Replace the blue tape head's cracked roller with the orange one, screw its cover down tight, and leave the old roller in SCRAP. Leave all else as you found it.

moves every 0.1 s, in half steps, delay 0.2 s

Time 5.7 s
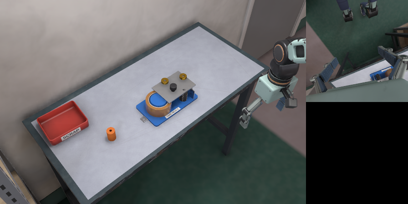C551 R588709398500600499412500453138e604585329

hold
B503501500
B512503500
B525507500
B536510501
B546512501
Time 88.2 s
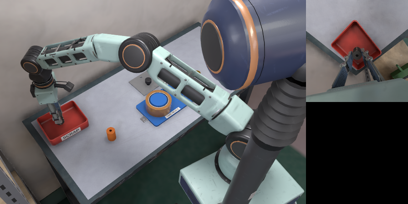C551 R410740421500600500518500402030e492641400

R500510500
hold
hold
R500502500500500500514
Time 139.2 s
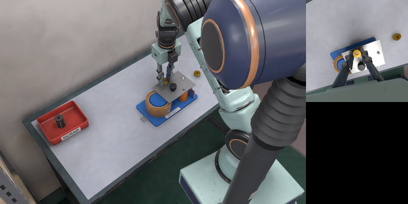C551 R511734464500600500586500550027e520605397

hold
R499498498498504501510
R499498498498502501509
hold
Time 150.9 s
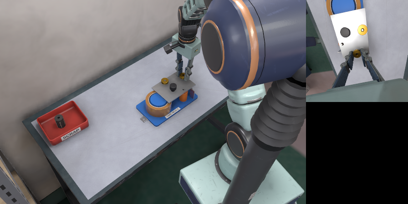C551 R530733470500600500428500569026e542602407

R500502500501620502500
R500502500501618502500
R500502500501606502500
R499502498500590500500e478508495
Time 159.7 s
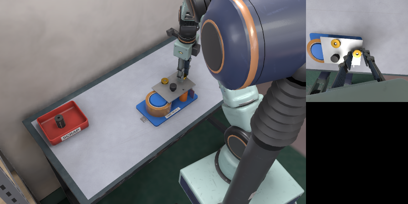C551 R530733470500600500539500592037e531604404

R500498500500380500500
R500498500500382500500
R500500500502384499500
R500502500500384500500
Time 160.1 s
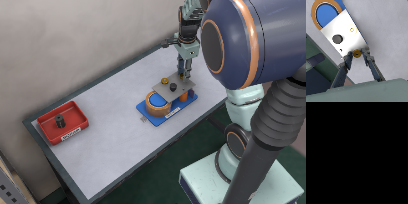C551 R530733470500600500452500588037e539602406

R500500500500382500500
R501500502500384500500
R500500500499382498500
R500500500499380498500
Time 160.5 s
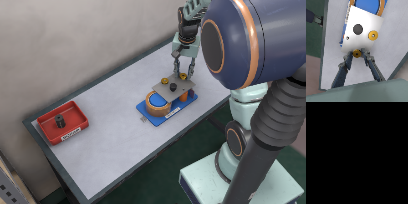C551 R530733470500600500402500518037e546601408

R500500500500382500500
R502500499500384500500
R500500500499384498500
R500502500499384498500e539508512
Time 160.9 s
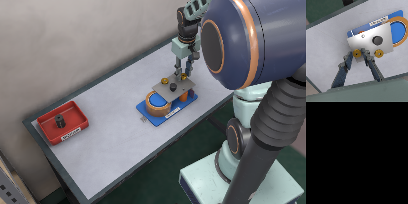C551 R530733470500600500418500442037e554601410

R500502500500380500500
R502500499500384500500
R500498500499384498500
R500500500499382498500
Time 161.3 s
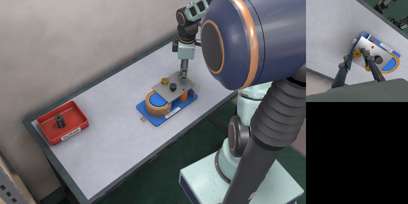C551 R530733470500600500505500400037e562603412

R500502500500382500500
R500500500500380500500
R500500500499382498500
R500500500499384498500
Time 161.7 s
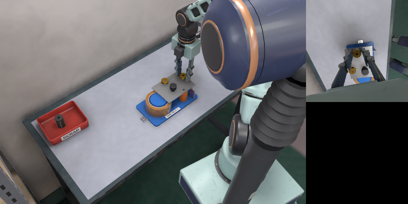C551 R530733470500600500582500442037e569605415

R500502500497382500500e545524517
R500500500497384500500
R500500500499390498500
R500500500500432500500
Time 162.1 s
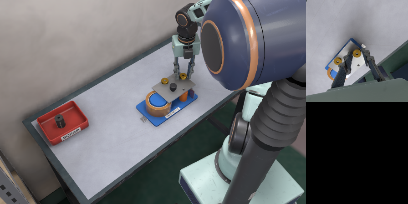C551 R529733470500600500599500516037e578609418

R500500500500476500500
hold
hold
R500500500500500500483
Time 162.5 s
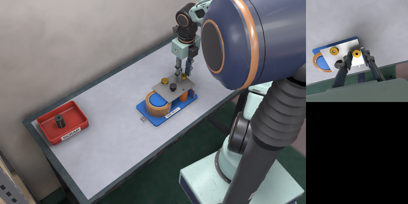C551 R530732470500600500577500564037e583612420

hold
hold
hold
hold
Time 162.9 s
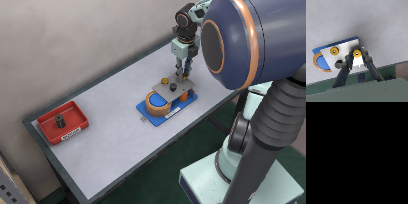C551 R529732470500600500577500564028e583612420

hold
R500500500500528500490
R500502500501576502500
R500502500501608502500
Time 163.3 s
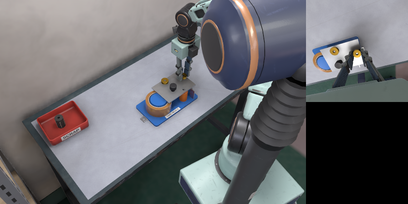C551 R529732470500600500578500562027e583612420

R500502500501616502500
R500500500501616502500
R500500500503618500500
R500500500503618500500
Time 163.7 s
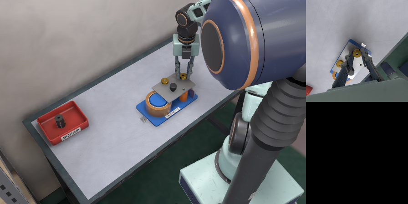C551 R529733470500600500599500488027e576608417

R500500500501618502500
R500500500503616500500
R500500500503618500500
R500500500503618500500
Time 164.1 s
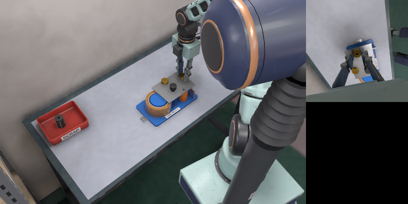C551 R530733470500600499553499415027e568605415

R500500500503618500500
R500500500503618500500
R500500500503618500500
R500500500503616500500
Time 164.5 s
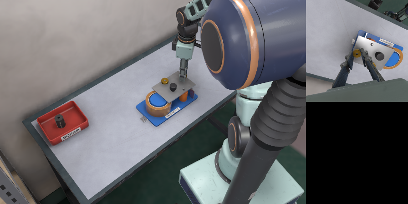C551 R530733470500600499466499406027e560603412

R500500500503616500500
R500500500502618499500
R499500498500620500500
R499500498500616500500
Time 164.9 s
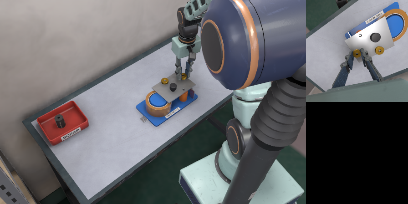C551 R530733470500600500405500467027e552601410

R499500498500618500500
R499500498501618502500
R499500498501616502500e475502492
R499500498501620502500
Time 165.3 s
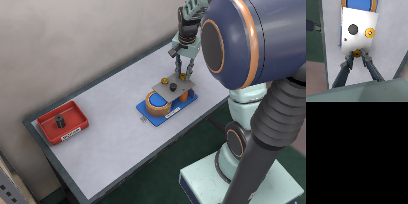C551 R530733470500600500415500553027e544602407

R499500498501616502500
R499500498501618502500
R499500498501616502500
R499500498501610502500
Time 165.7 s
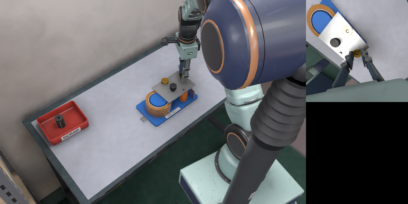C551 R530733470500600500488500599027e537602405

R499500498501596502500
R497500500501576502500
R497500500500556500500
R497500500500534500510
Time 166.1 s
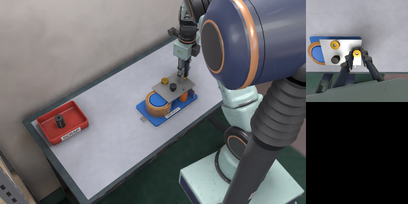C551 R530733470500600500555500583027e530604403

R497500500500514500500
R500500500500504500500
hold
R503500500500472500500
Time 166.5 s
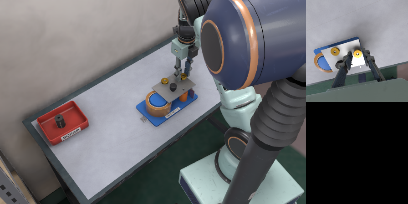C551 R530733470500600500577500564037e527605403

R502500499500424500500
R500500500500392500500
R500500500500384500500
R500500500500384500500
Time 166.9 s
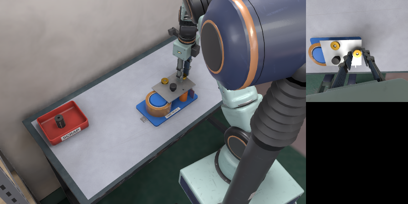C551 R530733470500600500548500588037e530604403

R500500500502380499500
R501500502502380499500
R500500500500382500500
R500500500499384498500
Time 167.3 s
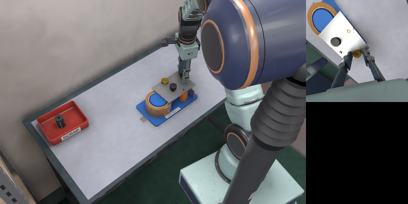C551 R530733470500600501461500592037e538602405

R500500500499384498500
R500500500500382500500
R501500502500384500500
R500500500500382500500e540500511
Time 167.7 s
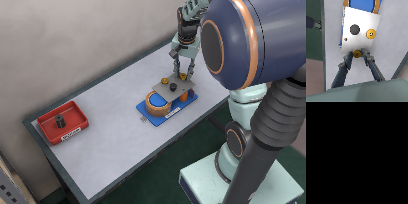C551 R530733470500600500408500538037e545602408

R500500500499384498500
R502500499499382498500
R500500500500382500500
R500500500500384500500
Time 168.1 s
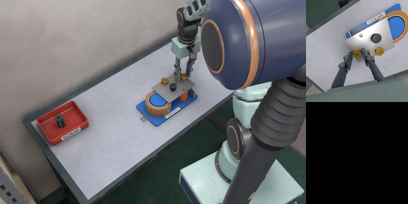C551 R530733470500600500418500442037e553602410

R500500500499382498500
R500500500499382498500
R500500500500384500500
R502502499500384500500e541512513
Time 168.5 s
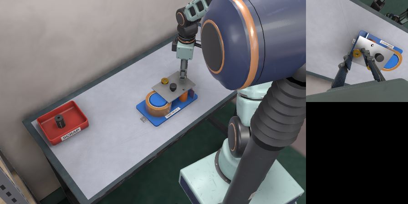C551 R530733470500600500494500400037e560603412

R500502500499382498500
R500500500499382498500
R500500500499384498500
R500500500500382500500
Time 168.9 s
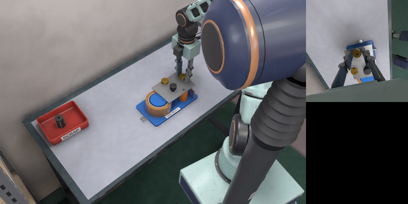C551 R530733470500600500567500426037e569605415

R500500500499380498500
R500500500499384498500
R500502500497382500500
R500500500497408500500e537524514
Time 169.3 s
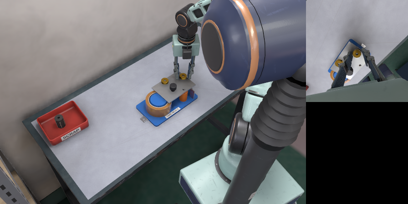C551 R529733470500600500599499516037e576609418

R500500500500456500500
hold
R500500500500500500500
hold
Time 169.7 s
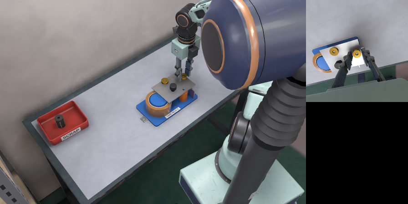C551 R529733470500600500577500564037e583613420

hold
R499500498500500500483
hold
R500500500
hold
